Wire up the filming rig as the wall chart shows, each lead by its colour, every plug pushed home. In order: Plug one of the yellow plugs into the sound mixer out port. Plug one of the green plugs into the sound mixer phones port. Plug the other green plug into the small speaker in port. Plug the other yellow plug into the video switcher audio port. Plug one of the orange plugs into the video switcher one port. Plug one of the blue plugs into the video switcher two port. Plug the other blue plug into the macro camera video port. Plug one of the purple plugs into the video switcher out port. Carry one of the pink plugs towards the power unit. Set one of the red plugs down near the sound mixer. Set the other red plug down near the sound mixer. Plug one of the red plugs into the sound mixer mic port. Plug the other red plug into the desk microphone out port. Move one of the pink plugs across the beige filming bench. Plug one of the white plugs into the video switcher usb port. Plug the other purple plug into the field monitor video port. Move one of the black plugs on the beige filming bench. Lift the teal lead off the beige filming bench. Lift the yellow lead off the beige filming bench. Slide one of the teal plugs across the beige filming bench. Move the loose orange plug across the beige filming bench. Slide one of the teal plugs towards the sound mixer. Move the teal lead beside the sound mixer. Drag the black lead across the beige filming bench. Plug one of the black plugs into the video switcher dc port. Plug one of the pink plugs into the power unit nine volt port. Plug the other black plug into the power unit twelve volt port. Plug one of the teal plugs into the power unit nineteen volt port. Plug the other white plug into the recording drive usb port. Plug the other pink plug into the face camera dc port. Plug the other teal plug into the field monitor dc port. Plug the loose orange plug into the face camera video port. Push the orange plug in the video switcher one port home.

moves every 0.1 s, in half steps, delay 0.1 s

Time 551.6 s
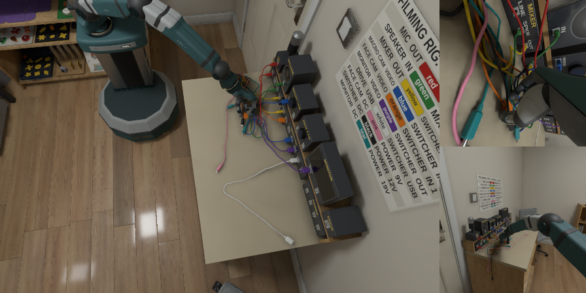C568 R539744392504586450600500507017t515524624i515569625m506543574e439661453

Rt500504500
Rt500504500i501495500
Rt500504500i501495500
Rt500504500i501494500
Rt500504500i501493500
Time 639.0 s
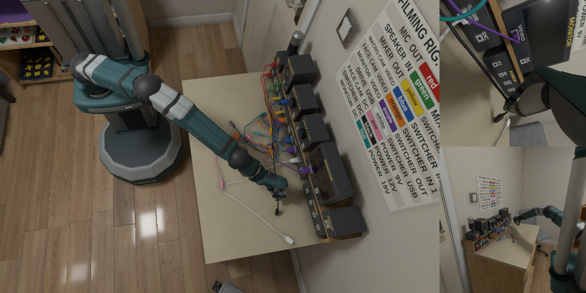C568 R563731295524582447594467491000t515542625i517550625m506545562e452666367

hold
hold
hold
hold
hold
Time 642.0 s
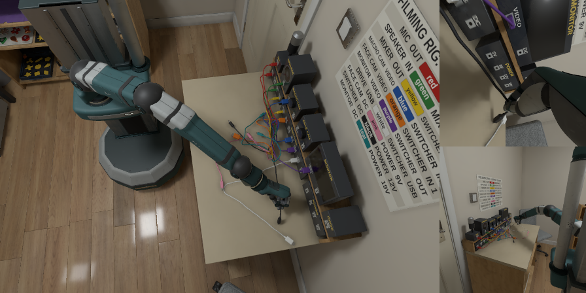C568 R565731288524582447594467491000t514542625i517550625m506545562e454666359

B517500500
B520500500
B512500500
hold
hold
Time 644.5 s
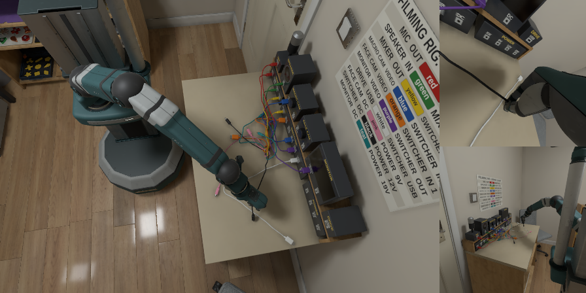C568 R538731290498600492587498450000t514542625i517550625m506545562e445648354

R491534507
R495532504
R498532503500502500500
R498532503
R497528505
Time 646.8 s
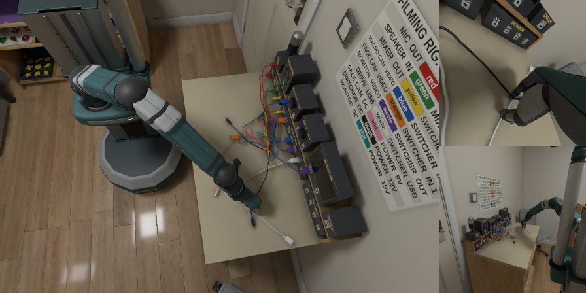C568 R536742292497600495585500448013t515527624i515566625m507543574e446651353

hold
R497480501501504498500
R494460503504506498500
R493446505504508498500
R493448505504508498500
R494450503504508498500
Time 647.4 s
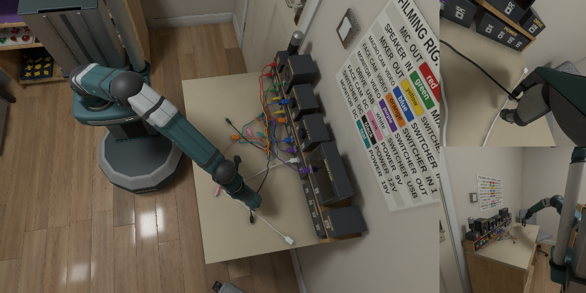C568 R535734293499600498583500444013t515527624i515566625m507543574e444648354

R494456503504506498500
R495474501
R497490501i500499500
hold
hold
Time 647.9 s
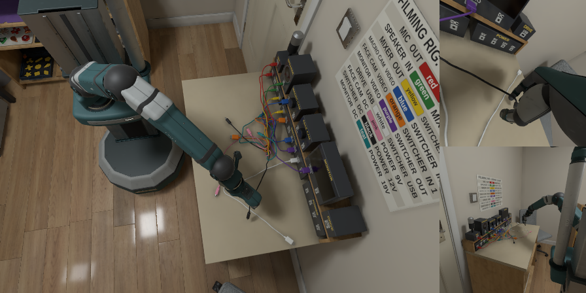C568 R534727293500600500581500441012t515527624i515566625m507543574e441643356

hold
hold
hold
hold
hold
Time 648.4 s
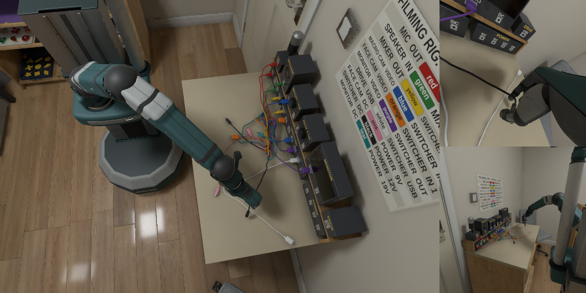C568 R534727293500600500581500441012t515527624i515566625m507543574e441643356

hold
hold
hold
hold
hold
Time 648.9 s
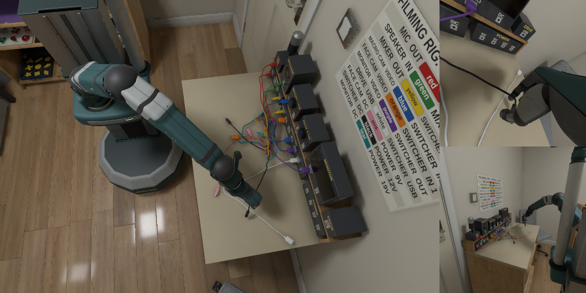C568 R534727293500600500581500441012t515527624i515566625m507543574e441643356

hold
R502514501t500495500i500506500
R503530499t500487500i500516500
R504538500i500518500
R504536500i500509500
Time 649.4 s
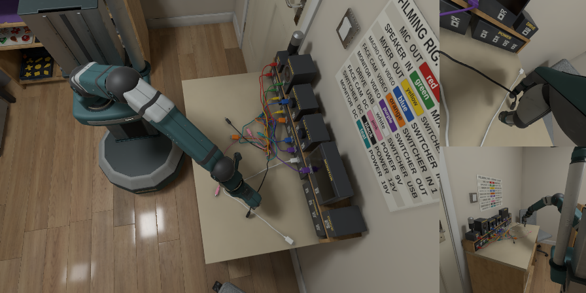C568 R534731293500600500581500442025t515520624i515576626m506544574e442644355

R504536500i500501500
R504538500i500497500
R504536500
R503532499
R503518499500500500500
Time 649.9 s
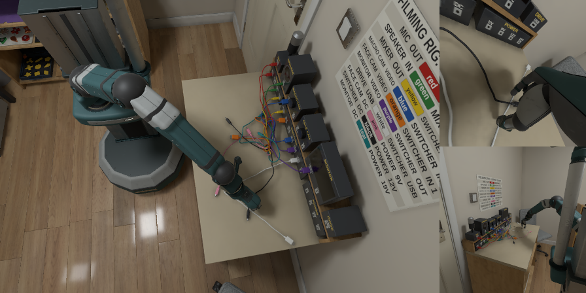C568 R536741294500600500581500442032t515514624i515579625m506544574e445649354

R500508500
hold
hold
hold
R504478498
R507456495
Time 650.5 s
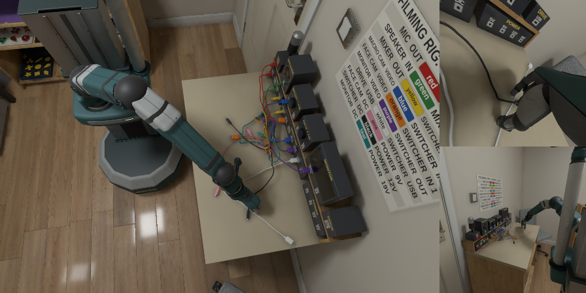C568 R536743293500600500581500442032t515514624i515579625m506544574e446650353

R505444496
R500444500
R497444501
R496452502
R499472502
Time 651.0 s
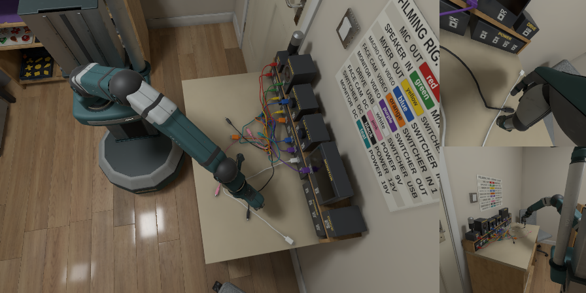C568 R536730293500600500581500442032t515514624i515579625m506544574e443646355

R500490500
hold
hold
R496486523497494501500t500506500i500494500
R491470551494486503500t500512500i500488500
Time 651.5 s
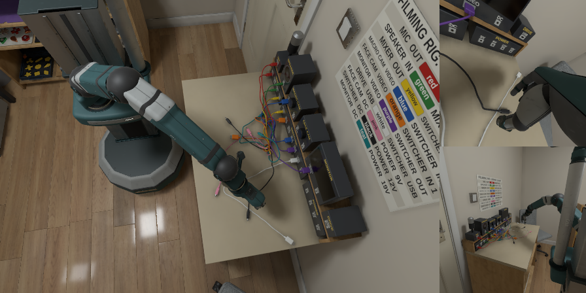C568 R536726293500600500581500442032t515514624i515579625m506544574e443645355

R485456581489476503500i500488500
R481458604486470504500t500510500i500494500
R479470620485466505500t500503500i500494500
R477484626485464505500t500503500i500496500
R478496629485462505500i500497499
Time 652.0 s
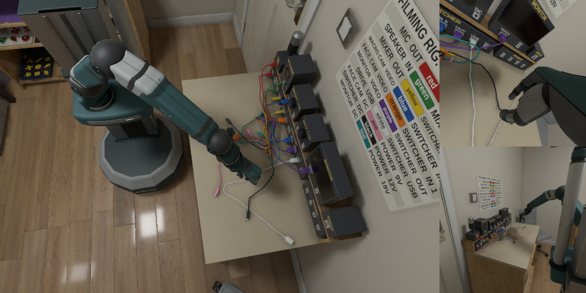C568 R532717314499599490592497461013t515527624i515567626m506544574e435630368

R477500630484460504500t500508498i501491497m500500498
R477500630484460504500t500502499i500497499m499500500
R477500630485458503500t501505499i501494499m500500499
R478502633485458503500t501507498i501493498m500500497
R476504632485458503500
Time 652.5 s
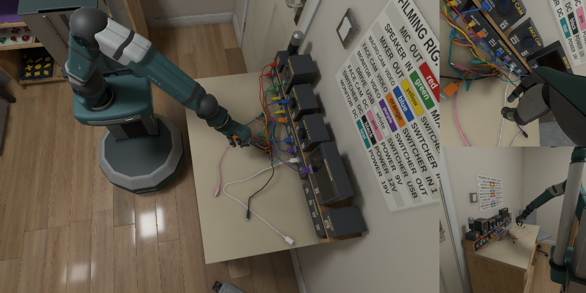C568 R526716345503597475600496496005t515532623i516559624m506543573e424620382

R477512630483456502500t499495502i499507502m500500502
R477526626484456500500m500500502
R479550615487460499500t499493502m500500502
R482566603488466500500m500500501
R486564580491474499500
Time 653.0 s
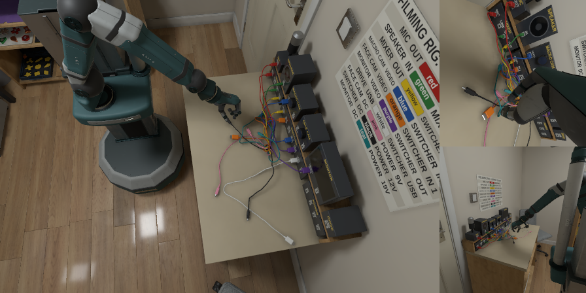C568 R520722376515592463594498533008t515530624i516562625m506544573e419616391

R491546555494482499500
R493526531498490499500
R498510515500496500500
R500502504
hold
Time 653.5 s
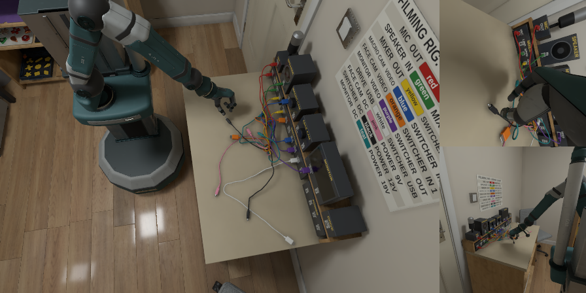C568 R518732388521590461588500547008t515530624i516563625m506544574e423618394

hold
hold
R504516493500502500500
R507534483500504500500
R511546477500504500500
R511548477500504500500
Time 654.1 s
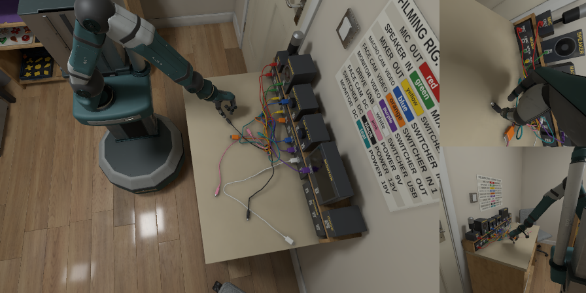C568 R519736386520590461589500545008t515530624i516563625m506544574e426620393

R507540483500504500500
R504530489
R501516494
hold
hold
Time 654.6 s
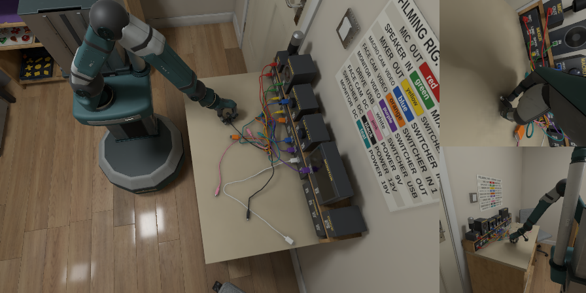C568 R520744383519590460590500543008t515530624i515563625m506544574e434624392

R498504499500500500500t500505500i500496500
hold
Rt500505500i500495500
Rt501500500
Rt501507498i501492498m500500499
Rt502515495i503485494m500500497
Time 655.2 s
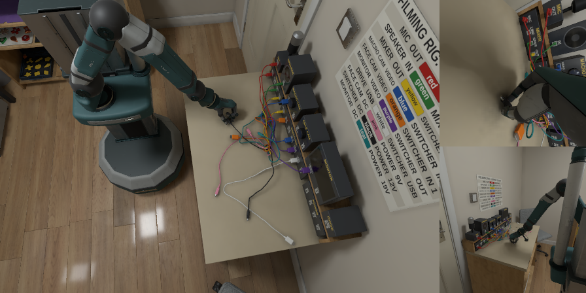C568 R520744383519590461590500543004t515533625i515561626m506544574e434624392

Rt502521492i504479491
Rt502517494m500500497
Rm500500497
Rt502516494m500500497
R498500499m500500497
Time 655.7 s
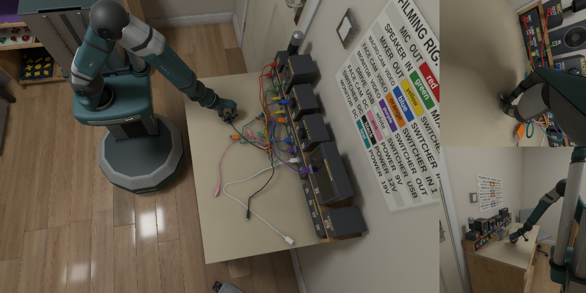C568 R521744382519590460590500543000t515538623i516558625m507544570e434624392

R497484501m500500497
R496466502
R497456505t502510497i501487496m500500497
R497460505500498500500t502505499i501492498m500500497
R499476502
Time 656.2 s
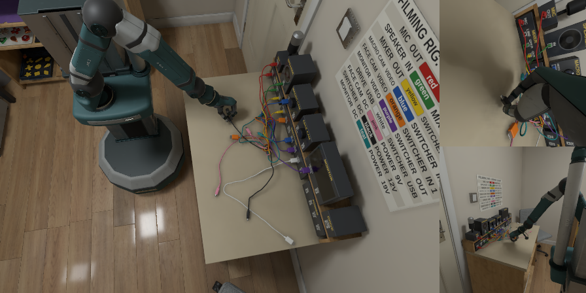C568 R520738383519590461590500543000t515538623i516559625m507544566e429622392

Ri501492497m500501498
R500498500
Rt501508498i501491497
hold
hold
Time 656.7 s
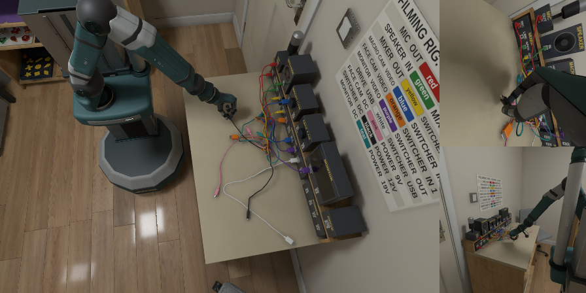C568 R520735383519590461590500544001t516536624i516558625m507545563e427620392

hold
R503496490512516503500
R509496480524532507500
R517508475533542510500
R523524476535546511500
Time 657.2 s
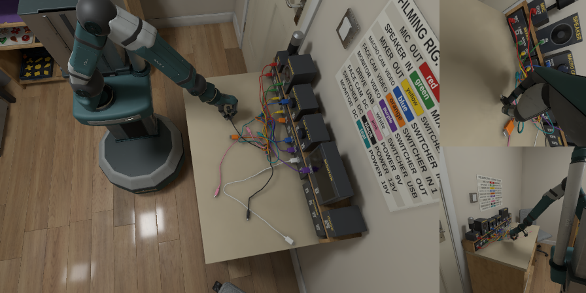C568 R521735382513593467594499534000t516536624i516558625m507545563e428620392

R521538487526534506500
R517544498517522503500
R511532502521528500500
R506514497532542498500
R503502495536552493500t501509497i501491497
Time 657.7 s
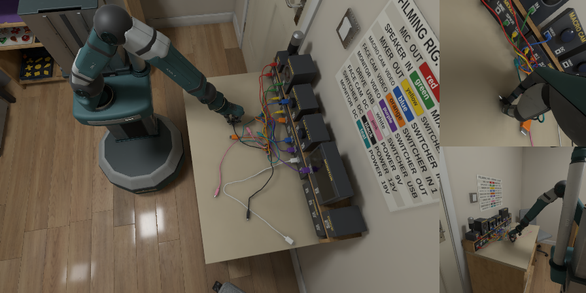C568 R525743380500599488600500504000t516536624i516558625m507545563e436626389

R499502495539556493500
R499502495539556488500t501508497i501492497
R499502495540554484500t501509497i501491497
R496502495538552478500
R496504495540552475500
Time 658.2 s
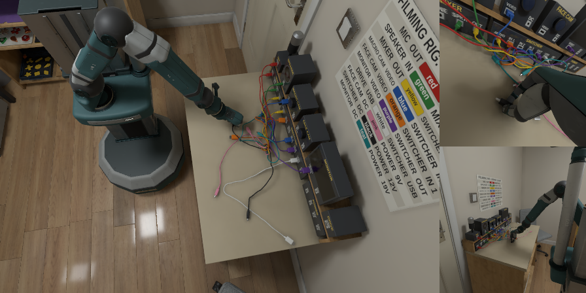C568 R526744380511597521590499456000t515537624i516558625m507545563e436626388

R495506497539548469500t502511496i502488496
R495508497539544465500t502513496i502486495
R494508499539540458500t503515495i503484494
R496510500538534455500t503517494i503483493
R495510501531524458500t503519493i503481492
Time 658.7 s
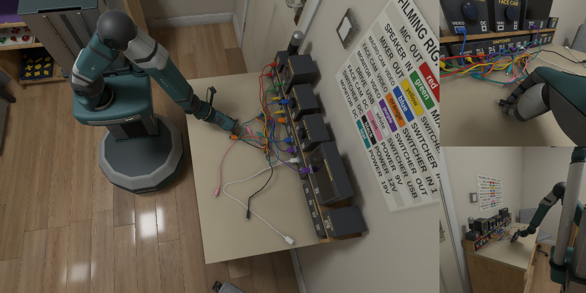C568 R526744380550577541564499423000t515537624i516558625m507545563e439628386

R497508501524516467500i503481492
R497506501514508480500t503518493
hold
hold
hold
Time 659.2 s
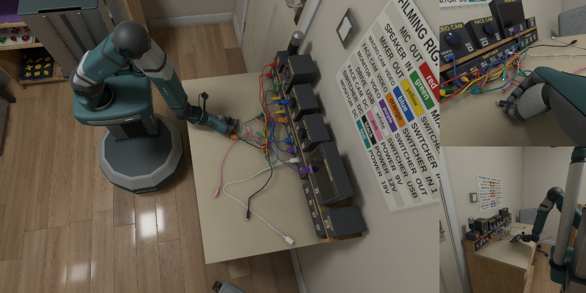C568 R526744381571554545553500415000t515538624i516558625m507545563e446634385

Rt502509497i502490497
Rt500499500i500499500
Rt500498500i500501500
hold
hold
